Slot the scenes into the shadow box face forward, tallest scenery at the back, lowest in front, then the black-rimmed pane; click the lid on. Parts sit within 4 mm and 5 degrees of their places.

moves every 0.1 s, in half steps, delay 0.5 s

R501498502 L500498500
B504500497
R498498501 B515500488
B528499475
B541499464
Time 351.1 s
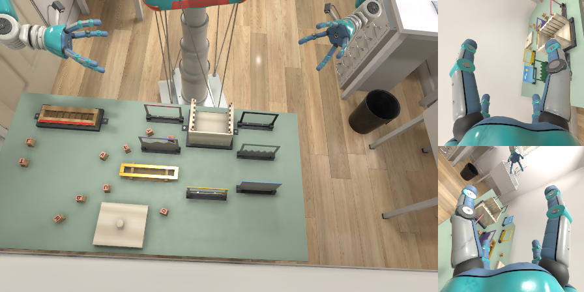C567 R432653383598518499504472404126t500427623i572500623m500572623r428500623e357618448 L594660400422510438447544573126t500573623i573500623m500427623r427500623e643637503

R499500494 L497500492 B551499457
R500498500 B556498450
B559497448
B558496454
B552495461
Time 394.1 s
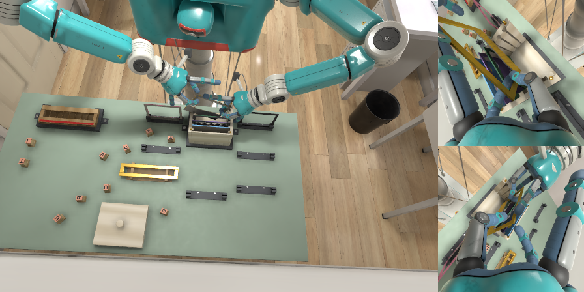C567 R498684367567574495496497400022t500482623i596500609m500518623r404500609e401607375 L522706367431572502506503600000t500505623i603500602m500499620r425500622e618627375

hold
hold
Rt500504500m500495500
R499498503
Rt500504500m500495500
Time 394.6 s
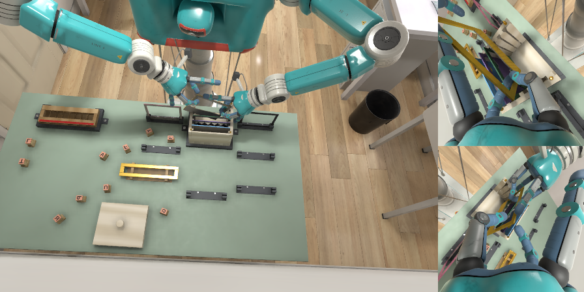C567 R498684367567574495496497400022t500482623i596500609m500518623r404500609e401607375 L522706367431572502506503600000t500505623i602500602m500499620r425500622e618627375

Rt500504500m500495500
Rt500504500m500495500
Rt500504500m500495500
Rt500505500m500494500
Rt500505500m500494500
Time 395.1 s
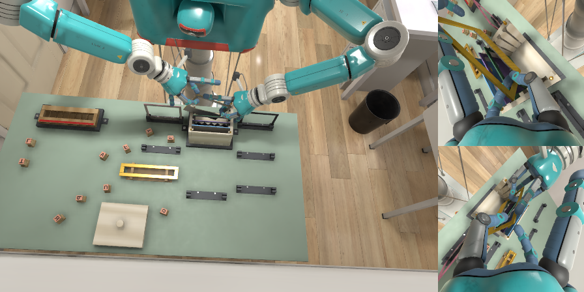C567 R498684368567574495496497400017t500485623i596500609m500515623r404500609e401607375 L522706367431572502506503600000t500505623i602500602m500499620r425500622e618627375

Rt500505500m500494499
Rt500505500m500499499
Rt500507496i499500501m500488493r501500501
Rt500514490i496500504m500476483r504500504
Rt500520484i495500504m500468473r505500504
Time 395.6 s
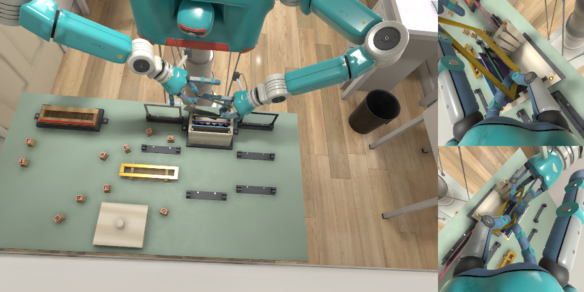C567 R498684368567574495496497400004t500491623i596500609m500508624r404500609e401607375 L522706367431572502506503600000t500505623i602500602m500499620r425500622e618627375

Ri494500505r506500505
R498496501i494500505r506500505
Ri496500503r504500503
Ri497500502r503500502
hold
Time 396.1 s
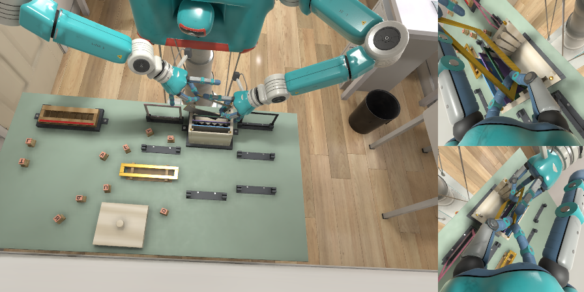C567 R498684368567574495496497400000t500495623i595500609m500506623r405500609e401607375 L522706367431572502506503600000t500505623i602500602m500499620r425500622e618627375

hold
Ri498500501m500470475r502500501
hold
Ri497500502r503500502
Ri496500502r504500502
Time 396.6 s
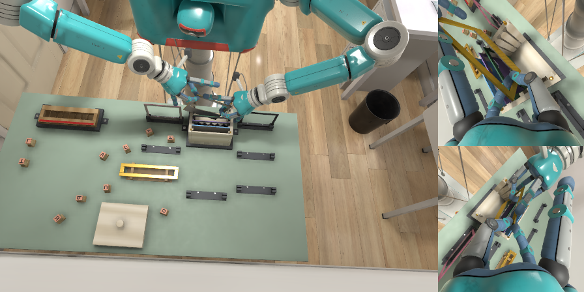C567 R498684368567574495496497400000t500495622i587500616m500505623r413500616e401607375 L521705367431572502506503600000t500505623i602500602m500499620r425500622e618627375

hold
hold
Ri498500501r502500501
Ri497500501r503500501
R499496503
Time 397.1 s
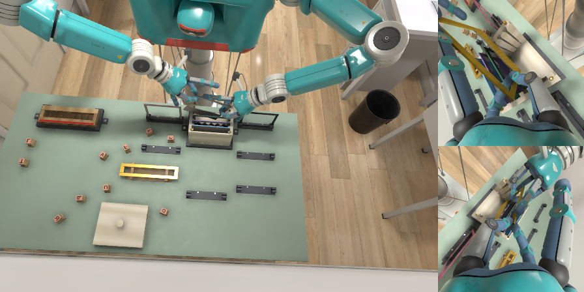C567 R498684368567574495496497400000t500495622i583500619m500505623r417500619e401607375 L521705367431572502506503600000t500505623i602500602m500499620r425500622e618627375

hold
Ri498500501r502500501
hold
hold
hold
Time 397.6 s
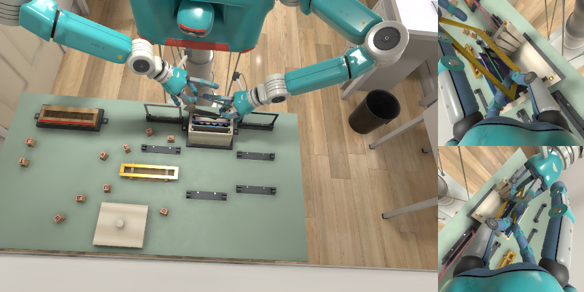C567 R498684368567574495496497400000t500495622i579500621m500505623r421500621e401607375 L521705367431572502506503600000t500505623i602500602m500499620r425500622e618627375

hold
hold
L502502499t500481486i495500505m500522482r498500499
L502498499t500490493m500510492r491500495
L504494500500498493500t500503499i496500505m500495501r484500490
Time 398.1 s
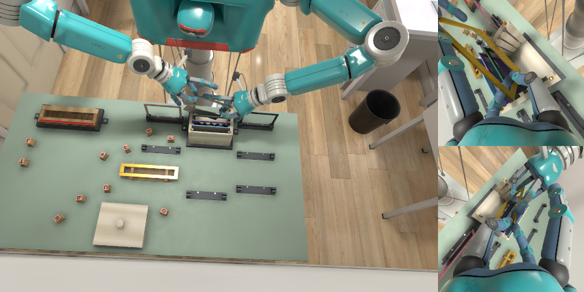C567 R498684368567574495496497400000t500495622i576500622m500505623r424500622e401607375 L521705367431572502506503600000t500505623i602500602m500499620r425500622e618627375

L504490500500498493500t500508500m500488503r488500492
L504484500500498493500r489500492
L503480501500498493500t500506501i495500505m500491503r493500495e494476499
R499496503 L502478503501498494500i495500505
L504478502500498496500i497500503r496500497
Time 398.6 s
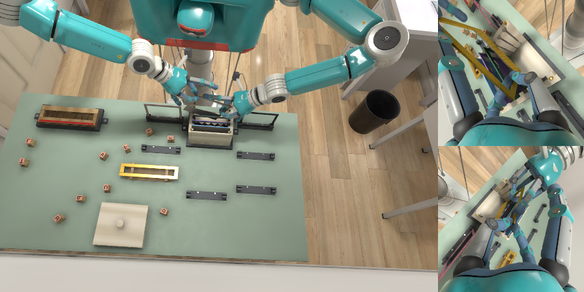C567 R498684368567574495496497400000t500495622i575500622m500505623r425500622e401607375 L522705367431572502506503600000t500506623i602500603m500498620r423500621e618627375

L507478503500496496500i499500501
L505476504
L502478503501498497500r499500499
L501482502
L501488502
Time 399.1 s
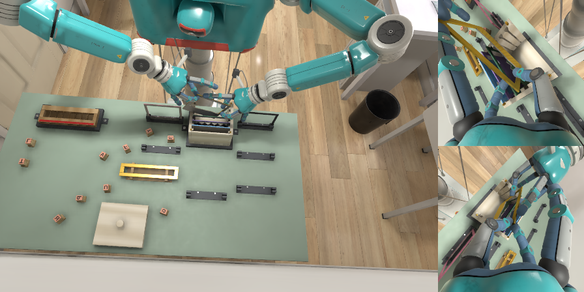C567 R498684368567574495496497400000t500495622i575500622m500505623r425500622e401607375 L522702367434575501504502600013t500514623i597500607m500487623r406500610e618622375

L501492502
hold
hold
hold
L500496504t500495500m500505500
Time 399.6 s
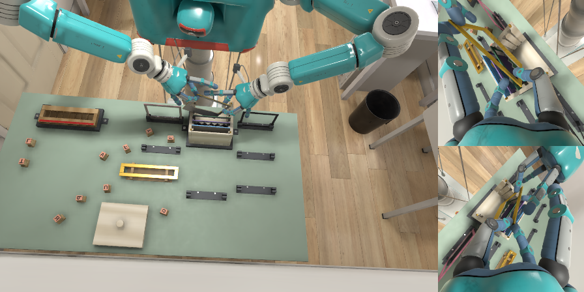C567 R498684368567574495496497400000t500495622i575500622m500505623r425500622e401607375 L524697367436577500502502600014t500514623i596500609m500486623r404500609e619619377

L500496507
L500496507t500495500m500506499
Lt500495500m500506499
Lt500495500m500506500
Lt500495500
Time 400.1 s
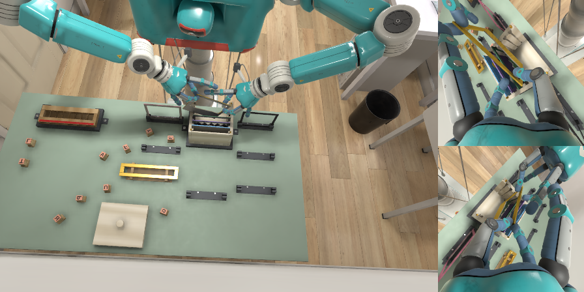C567 R498684368567574495496497400000t500495622i575500622m500505623r425500622e401607375 L524696367436577500502502600013t500513623i596500609m500487624r404500608e619618377

Lt500496497m500506496
Lt500488492i498500502m500518487r504500503
Lt500481486i495500504m500527477r505500504
Lt500480485i493500506m500528476r505500504
Lt500480485r505500504
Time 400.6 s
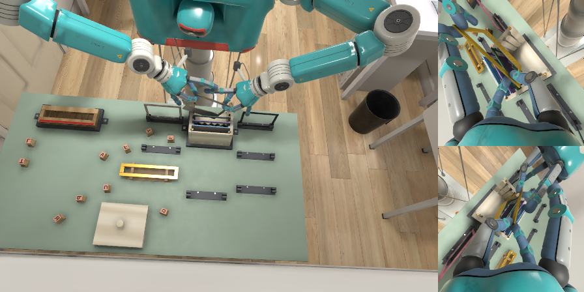C567 R498684368567574495496497400000t500495622i575500622m500505623r425500622e401607375 L524696368436577500502502600000t500507624i596500609m500493624r404500608e619618378

Li495500504r505500504
Rt500515489m500476482 Li495500504r506500504
Rt500505497m500491495 Lr506500504
Rt500499500m500501500 Li497500502r506500504
Rt500498500m500502500 Lr506500503
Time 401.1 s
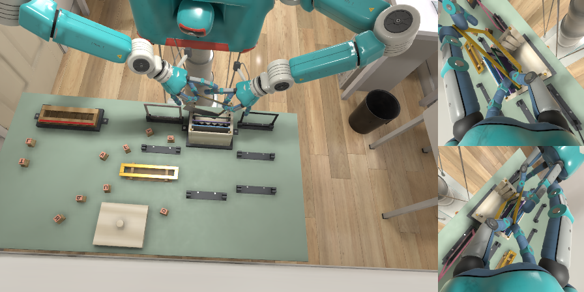C567 R498684368567574495496497400000t500495622i575500622m500505623r425500622e401607375 L524696368436577500502502600000t500505622i591500613m500495622r408500612e619618378

Rt500497500m500503500 Lr506500503
Rt500497499m500504499 Li498500501r506500503
Rt500494500i510500495m500506500r490500495
Rt500496500i514500492m500505500r486500492 Li498500501r504500502
Ri516500490r484500490 Li497500501
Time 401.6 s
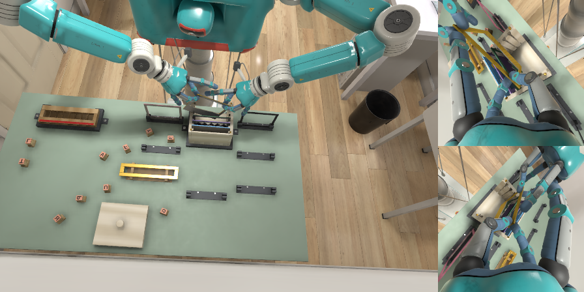C567 R498684368567574495496497400000t500493623i575500622m500506624r425500622e401607375 L524696368436577500502502600000t500505622i585500617m500495622r417500618e619618378

hold
Ri508500494r492500494 Li497500502
Li495500502
Ri503500497r497500497
R498496501 Li498500501
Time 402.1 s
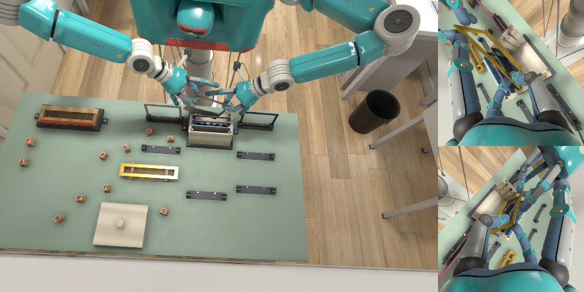C567 R498684368567574495496497400012t500487623i588500615m500512623r412500615e401607375 L524696368436577500502502600000t500505622i582500619m500495622r424500621e619618378

R494492501 Li499500501
R483480503
R466472507i502500498r498500498 L501494502
R440474509499500503500i502500498r498500498e450470540 L501482502
R419484513500502504500i502500498r498500498e428486551 L498470501501498497500
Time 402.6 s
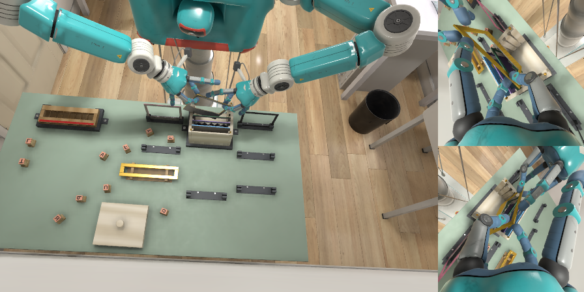C567 R498684368567574495496497400012t500487623i594500610m500513623r406500611e401607375 L524696368436577500502502600000t500505622i576500621m500495622r425500622e619618378

R407504520501502506500i502500498r498500498e419506555 L498462501501500490500
R404526524504500510500i504500496r496500496e424522552 L498462501498502482500
R409546523503500512500e440524544 L497466499499502475500
R420560523503502512500 L497472499499502472500
R437570520504502510500 L497476499500502469500
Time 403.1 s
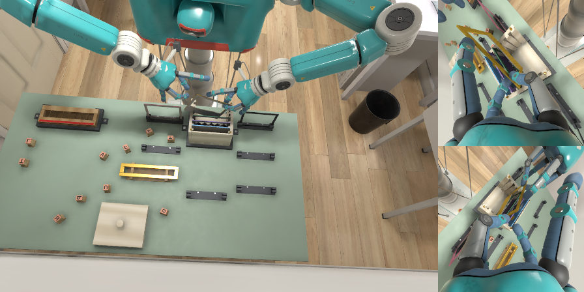C567 R486679369566575495496497400012t500487623i592500612m500513623r408500612e390601384 L524693368437577500502502600000t500505622i576500622m500495622r425500622e620616378

R451574516503500508500 L498478501500502469500
R469564510 L497480499499502472500
R484548505 L497480499499500475500
R495530503 L498482501500500481500
R498516501 L500484500500500488500
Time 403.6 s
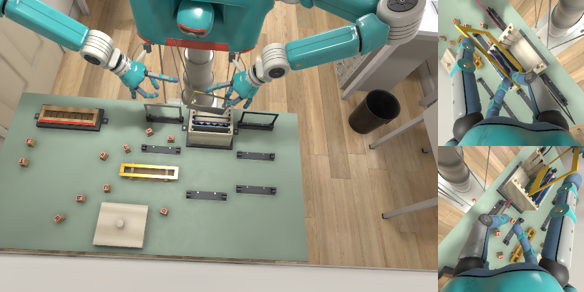C567 R463693375559581496495499400012t500487623i592500612m500513623r408500612e374608394 L524685368456590500504502600000t500505622i576500622m500495622r425500622e612605376

R501506502 L500488500500502493500
R501502502 L500490500500500496500
L500496500
L498500501499500498500
hold
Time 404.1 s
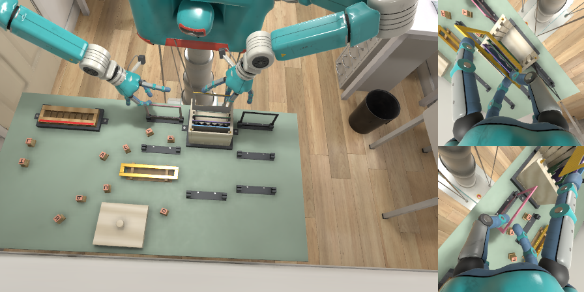C567 R458705376557582497495500400012t500487623i592500612m500513623r408500612e373616393 L524681367475597501505501600000t500505622i576500622m500495622r425500622e602598373

hold
hold
hold
hold
L498500501501500497500
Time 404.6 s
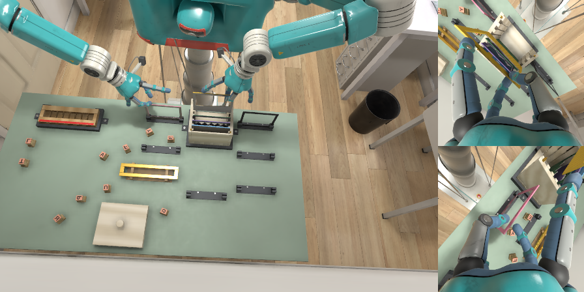C567 R458706376557582497495499400012t500487623i592500612m500513623r408500612e373616392 L523680367478597500506501600000t500505622i576500622m500495622r425500622e600597373

L498502501501500494500e483492496
L497502502500500493500
L497502502501500494500
L498504501501500497500
L498508501
L498508501
L498508501
L497506502
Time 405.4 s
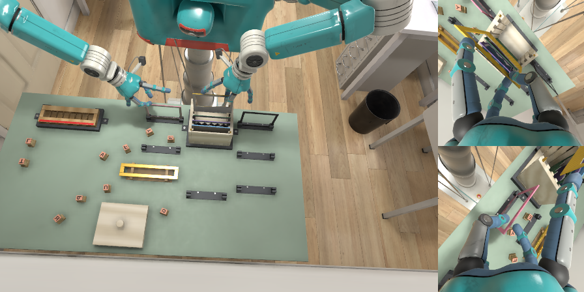C567 R458706376557582497495499400012t500487623i592500612m500513623r408500612e373616392 L523681367482598501506500600000t500505622i576500622m500495622r425500622e597596372

L495506503
L497508502
L501510502
L506510501499500503500
L506508501500500504500
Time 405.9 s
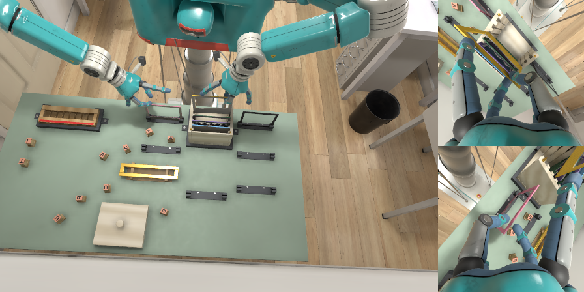C567 R458706377557582497495499400012t500487623i592500612m500513623r408500612e373616392 L522683367482598501506500600000t500505622i576500622m500495622r425500622e596597371

L504502502500500504500
hold
L501498502
hold
hold
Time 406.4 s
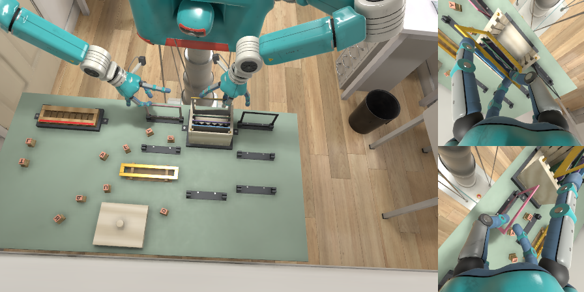C567 R458706376557582497495499400012t500487623i592500612m500513623r408500612e373616392 L522687367481598501506500600000t500505622i576500622m500495622r425500622e596599370

hold
R507506493 L503518501499500503500
R512512485502502499500 L504538500500500504500
R510516486 L504550500
R507518493500500500500e513510483 L502552499
R502514499e510510489 L499546503
R501508502 L499540503
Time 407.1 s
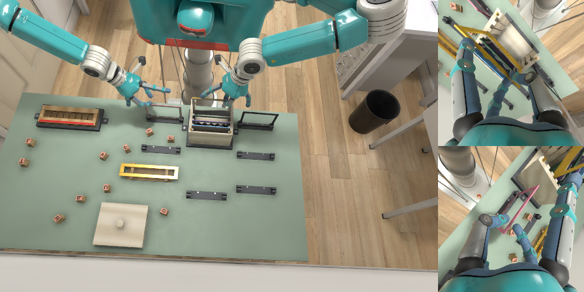C567 R458706376557582497495499400012t500487623i592500612m500513623r408500612e374617392 L523688367479598501506500600000t500505622i576500622m500495622r425500622e597601369

R499504503 L501530502
L501518502e496512493
L501508502e498502497
R500498500 Le494500499
hold
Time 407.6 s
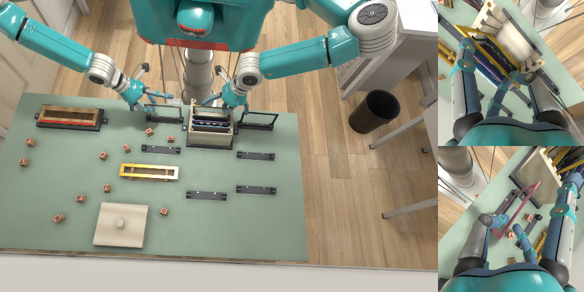C567 R460710374557582497494500400012t500487623i592500612m500513623r408500612e376619388 L523700367478597502505499600000t500505622i576500622m500495622r425500622e596608366

hold
Rt500503501m500496500 Lt500485490i501500499m500522484
Rt500504501m500495500 L499494503t500495497i501500500m500508496
Rt500504500m500495500 L500492504t500501500i500500501m500499500
Rt500506500m500494500 L501488506t500502500i499500500m500498500
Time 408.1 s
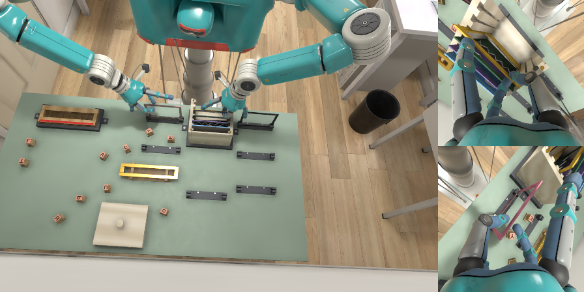C567 R460711374557582497494500400012t500487623i592500612m500513623r408500612e376620388 L523705367478597502506500600000t500505622i576500622m500495622r425500622e594611364

Rt500505500m500494500 L505476504t500503499m500497499
Rt500505500m500495500 L512466504t500504499i501500499m500497499
Rt500507495i503500497m500488492r497500497 L536466506500500504500t500505501i510500494m500495500r490500495
R501496502t500515489i501500499m500477482r499500499 L564472508500500507500t500504501i515500491r488500494
R501484502t500521483i498500501m500470473r502500501 L589480511502500515500i519500487r488500493
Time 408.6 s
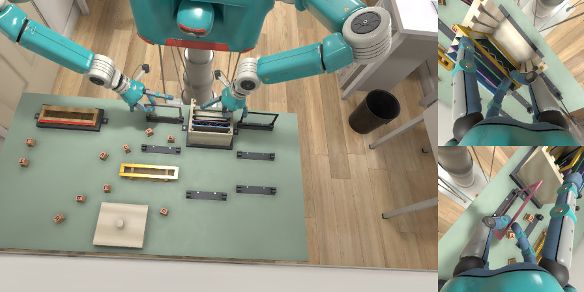C567 R460711374557582497494500400004t500491623i592500612m500509623r408500612e376620388 L523705367478597502506500600000t500507623i577500622m500493623r425500622e594611365

R501468502t500520484i496500503m500472476r504500503 L602486512501500525500i516500488r489500492e631508598
R502452503t500520485i496500503m500472476r504500503 L604496513501500532500r491500493
R502442503 L601504511502500534500r493500494
R500438500i499500500r501500500 L595516509502500529500r495500496
R501436502 L586526506499500524500i505500496
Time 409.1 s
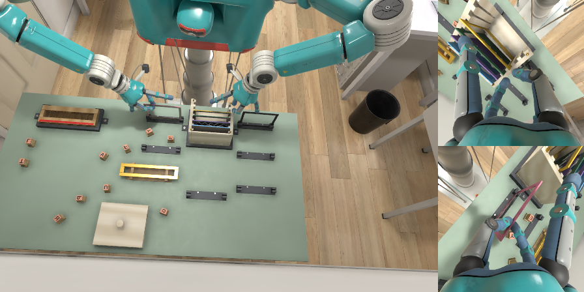C567 R460710374557582497494500400000t500495623i590500614m500505623r410500614e376619388 L536697368472596502506500600011t500512623i583500619m500488623r414500617e612607376

R512426500 L561532504499500517500i505500496
R525418499 L538532505501502509500i505500496
R546420498e527454498 L517526501
R566428497e549450477 L507516500
R583444498e567454461 L503508501
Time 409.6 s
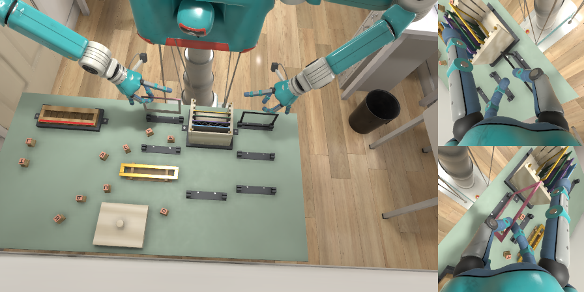C567 R460695374557582497494500400000t500495622i583500619m500505622r417500619e374609394 L562700371446584502504500600012t500513623i591500613m500487623r404500608e639614406

R592460497e581462452 L501502502
R598480496e595466448
R598496496e606472451
R588514497e604482459 L500498500
R572526498e595492467
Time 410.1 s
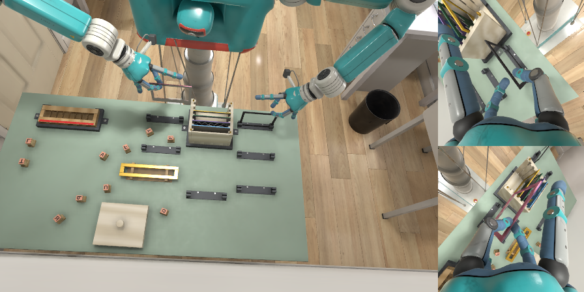C567 R475676373557582497494500400000t500495622i581500620m500505622r419500620e383597391 L567706372443582503505500600012t500513623i595500609m500487623r403500608e640617408

R548530498e572498476
R526528500e547502485
R510520501e527504490
R503512501e513504494
R500506500e505504497
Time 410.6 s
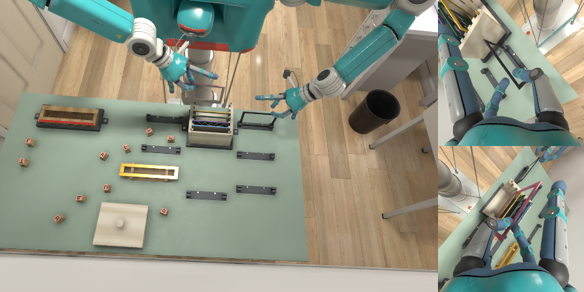C567 R499677372557582497494500400000t500495622i581500620m500505622r419500620e410591380 L568706372443582503505500600012t500513623i596500609m500487623r403500608e640618408

R500504500
hold
hold
hold
R506494501498500501500
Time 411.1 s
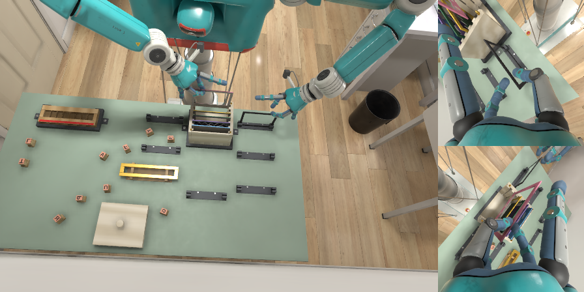C567 R503683372558582497494500400000t500495622i581500620m500505622r419500620e418592377 L567706372443582503505500600012t500513623i596500609m500487623r403500608e640618408

R512492500494500501500
R509496499
R503502501
R501506502
R501506502
R503506501
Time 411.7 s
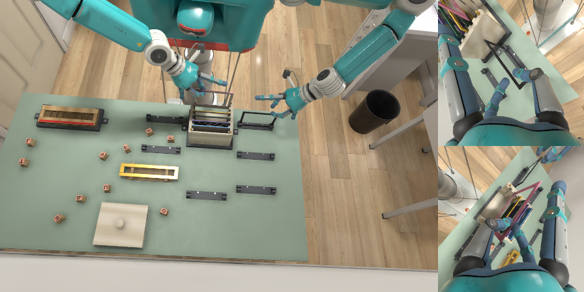C567 R504682371557582495494498400000t500495622i581500620m500505622r419500620e419591377 L567706372443582503505500600012t500513623i596500609m500487623r403500608e640618408

R506506501
R504508502
R499510503
R496510500501500497500
R494506501500500496500
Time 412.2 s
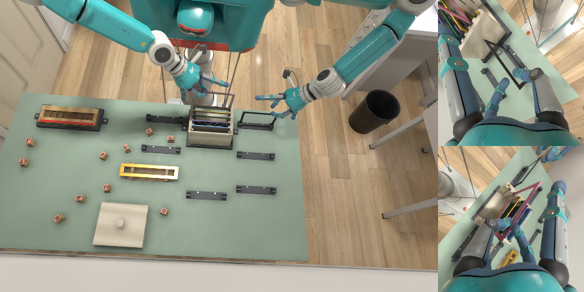C567 R505684371557582495494497400000t500495622i581500620m500505622r419500620e419593376 L567706372443582503505500600012t500513623i596500609m500487623r403500608e640618408

R497502502500500496500
hold
hold
hold
R494520501498500497500 L492506495
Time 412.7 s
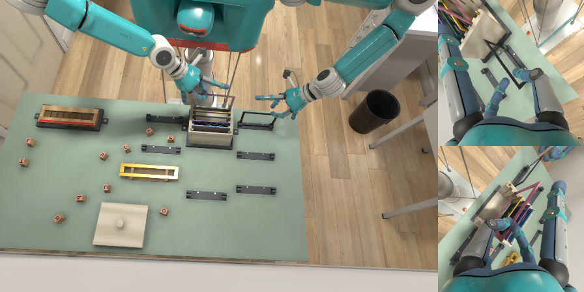C567 R505687371558581495494498400000t500495622i581500620m500505622r419500620e417599373 L567706372443582503505500600012t500513623i596500609m500487623r403500608e640618408

R490542499497500492500 L489514490498498501500
R493552500e474580481 L489518490
R498552501e493564485 L495518496
R502548503 L501514502
R501540502 L501508502e496498490
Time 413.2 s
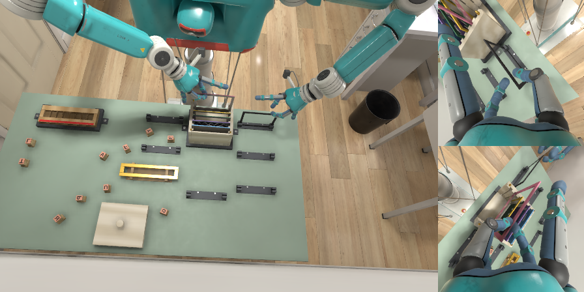C567 R504689371560580494494497400000t500495622i581500620m500505622r419500620e414603372 L567707371443582503505500600012t500513623i596500609m500487623r403500608e640618407

R498528501
R498520501 L499500498
R501510502 L501500502
hold
hold
